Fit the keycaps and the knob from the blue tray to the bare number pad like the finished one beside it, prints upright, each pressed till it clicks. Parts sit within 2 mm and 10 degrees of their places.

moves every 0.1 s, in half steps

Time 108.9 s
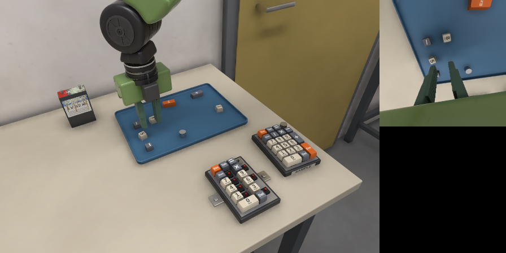C541 R468608380500600499587500550026e556471351

R437516551
R454520538
R471518523
R485514511500498502500
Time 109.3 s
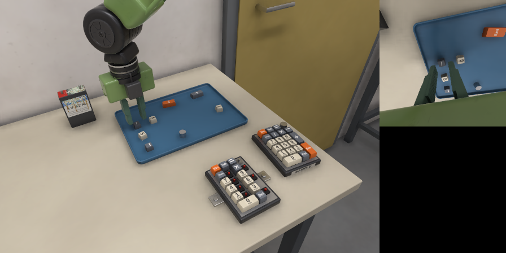C541 R460611387500600500586500551026e549480356

R495508503
hold
hold
hold
hold
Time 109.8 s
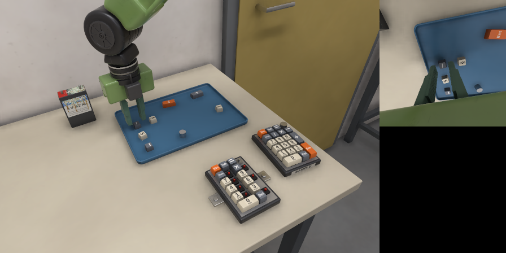C541 R459612387500600500586500552026e548481357

R498512500500502500500
R498522500
R500520498
hold
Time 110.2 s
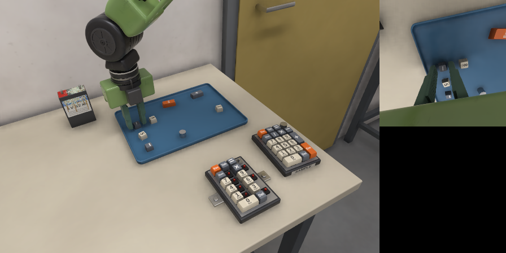C541 R459615387500600500586500551026e547483357

R500500500
R498502502500500500474
hold
R500500500
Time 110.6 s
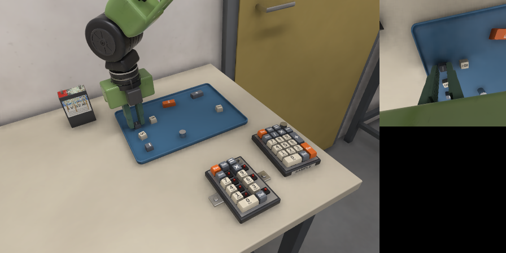C541 R459615387500600500586500551016e547483357

hold
hold
hold
R500498500
R500492500
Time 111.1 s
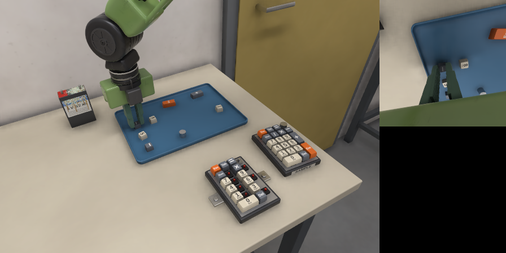C541 R459615387500600500586500551015e547483357

R502482498
R515472489
R529466475
R551464457500502500500
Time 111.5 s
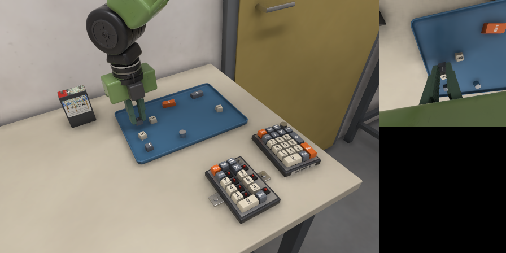C541 R462610385500600500586500551015e551478355

R569468442
R579480432500504498500
R583492431
R584500429
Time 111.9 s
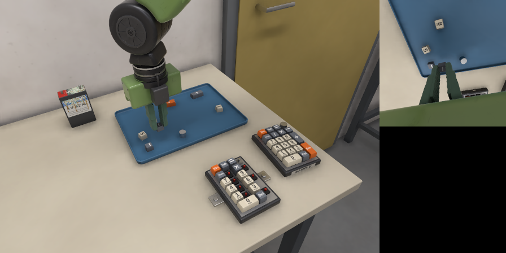C541 R478606371500600500587500549015e561465347

R586498429498504500500
R584500429
R584500429500504500500
R584502429
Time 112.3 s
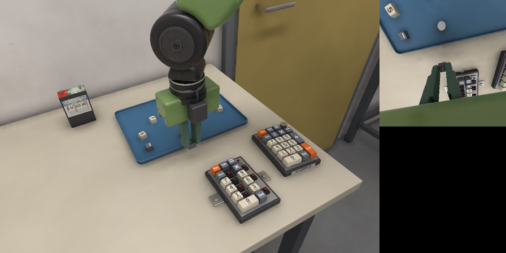C541 R496605356499600500588501547015e572455338

R581504433498502498500
R566506444498502498500
R549508459
R529508475500502500500
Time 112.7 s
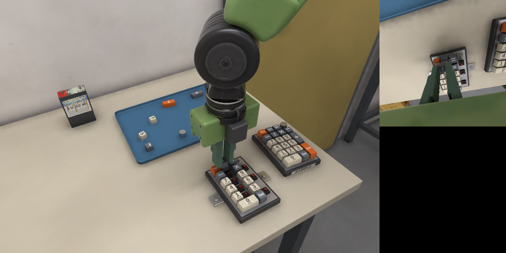C541 R511607343500600500589500546015e578450331

R515506489
R505504495
hold
hold
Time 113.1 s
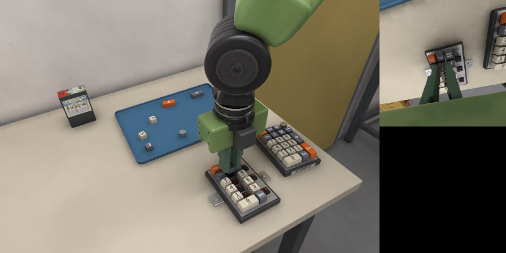C541 R513608342500600500589500545015e579450330

hold
hold
R500506500
R500514500500502500500
R500518500
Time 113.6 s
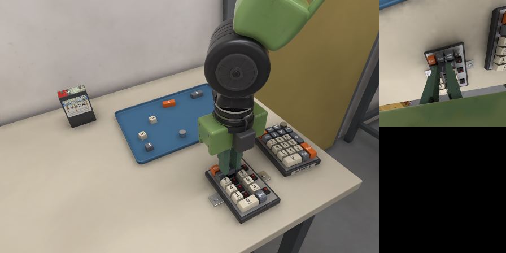C541 R513609342500600500590500544015e578450331

R500514500
hold
R500502500
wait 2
R500500500
R500498500500500500510
R500498500500500500507
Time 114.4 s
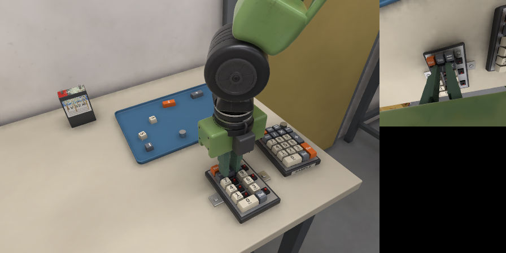C541 R513611342500600500590500544015e576451331

hold
hold
R500500500
R500496500
R500492500500500500478
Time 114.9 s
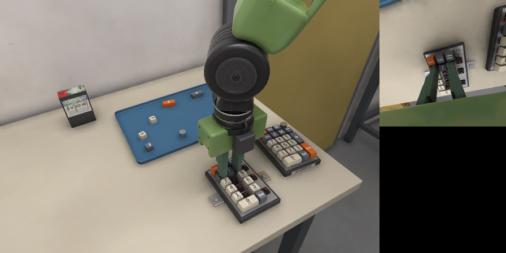C541 R513610342500600500590500544022e577451331

hold
hold
hold
hold
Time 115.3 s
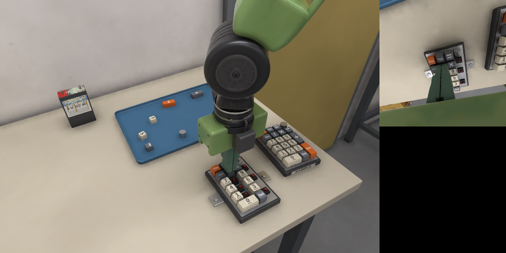C541 R513609342500600500590500544000e577450331

R500506500
R500512500
R500516500
R500516500
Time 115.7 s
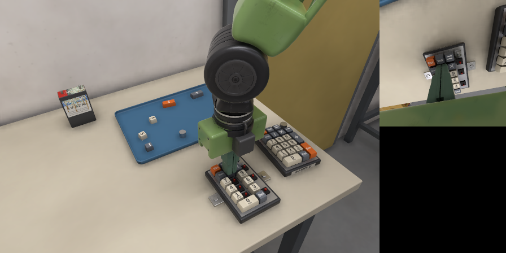C541 R513611342500600500590500544000e576451331

R500520500
R500524500
R500526500
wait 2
R500506500
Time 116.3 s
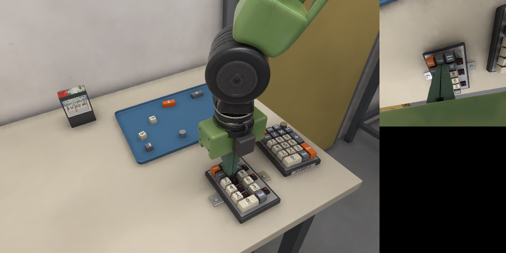C541 R513611342499600500590500544000e576452331

R498488502500502498520
R489478512500510500500
R476474526500524500500
R458486549500542500500
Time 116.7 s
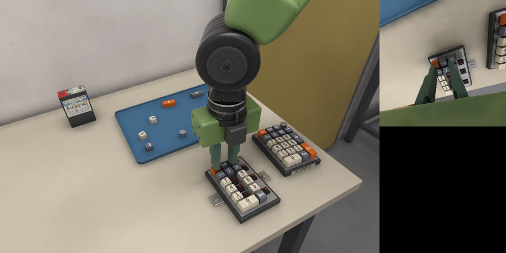C541 R509607346500600500595500532026e577451332

R442496566500556500500
R436500575500564500500
R434500576500568500500
R431500578500570500500
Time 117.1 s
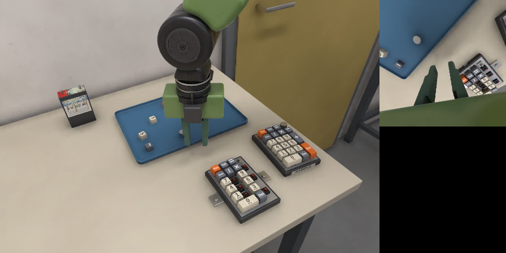C541 R495607362501600500599499484026e571457341

R431502580500568500500
R431500578502568502500
R431502578502568502500
R431504578502568500500
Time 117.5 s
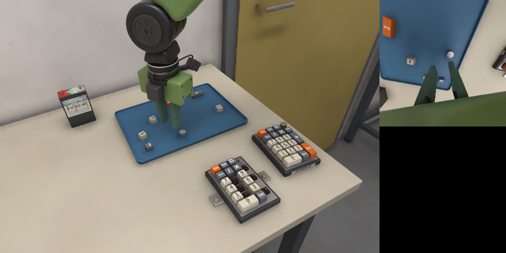C541 R481607379500600500578500437026e563465350

R434510576500568500500
R447516561500556500500
R460518545502540502500
R474518527502524502500
